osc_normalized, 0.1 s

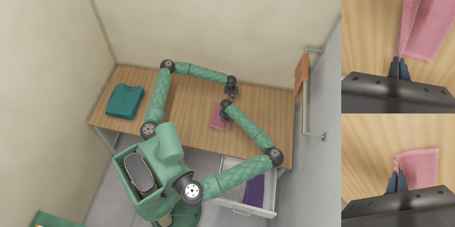R 677 149 937, 9 -10 -99, -67 73 -14, 5. L 846 305 937, 10 -10 -99, -67 73 -14, 5. Base. Camera -106 -579 2698, 21 50 -84, 85 -52 -10

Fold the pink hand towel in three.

[-0.077, 0.083, -0.024, -0.038, -0.035, -0.007, 0.88, -0.075, 0.081, -0.025, -0.037, -0.028, 0.001, 0.87, 0.000, 0.000, 0.000]
